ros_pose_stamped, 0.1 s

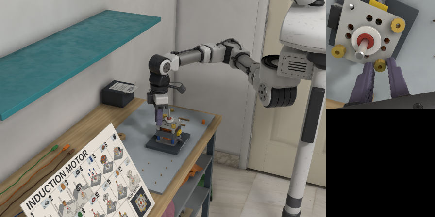R 651 41 938, 0 1 -100, -55 83 1, 21. Base. Camera 102 1380 1733, 33 -83 -46, -93 -38 2
pose: {position: {x: 0.6511, y: 0.0413, z: 0.9384}, orientation: {x: -0.289, y: 0.957, z: 0.005, w: 0.002}}
gripper: {position: 0.0207}
base: {forward: 0.0000, left: 0.0000, turn_left: 0.000}

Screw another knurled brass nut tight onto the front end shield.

pose: {position: {x: 0.6505, y: 0.0405, z: 0.9382}, orientation: {x: -0.387, y: 0.922, z: 0.004, w: 0.002}}
gripper: {position: 0.0087}
base: {forward: -0.0001, left: 0.0001, turn_left: 0.000}
